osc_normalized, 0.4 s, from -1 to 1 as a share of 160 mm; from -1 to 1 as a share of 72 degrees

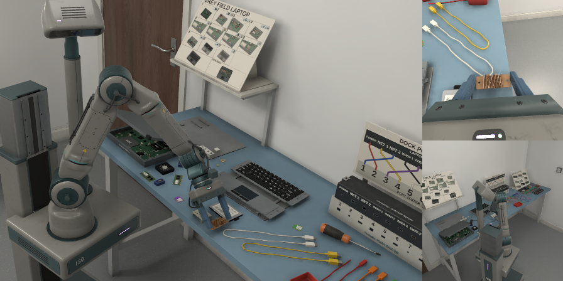R 476 253 39, 68 -16 -72, -24 -97 0, 71. Base. Camera 1124 -801 1013, -49 73 -48, 80 59 8

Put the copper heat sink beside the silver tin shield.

[0.000, 0.006, -0.118, 0.000, 0.000, -0.002, -0.15, 0.000, 0.000, 0.000]
